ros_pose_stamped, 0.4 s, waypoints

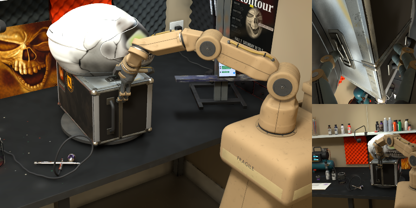R 317 -468 224, -3 -61 -79, 23 76 -60, 85, tips 0 -48 124, 10 51 124, -10 52 123. Camera 1121 884 972, -51 -72 -46, -83 56 4
pose: {position: {x: 0.3171, y: -0.4675, z: 0.2239}, orientation: {x: 0.116, y: 0.939, z: -0.323, w: 0.022}}
gripper: {position: 0.0850}
thumb: {thumb_x: 0.0000, thumb_y: -0.0477, thumb_z: 0.1238}
index: {index_x: 0.0097, index_y: 0.0514, index_z: 0.1235}
middle: {middle_x: -0.0097, middle_y: 0.0519, middle_z: 0.1231}

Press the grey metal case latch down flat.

pose: {position: {x: 0.3185, y: -0.4565, z: 0.2389}, orientation: {x: 0.113, y: 0.945, z: -0.308, w: 0.021}}
gripper: {position: 0.0756}
thumb: {thumb_x: 0.0000, thumb_y: -0.0388, thumb_z: 0.1247}
index: {index_x: 0.0097, index_y: 0.0511, index_z: 0.1234}
middle: {middle_x: -0.0097, middle_y: 0.0513, middle_z: 0.1236}
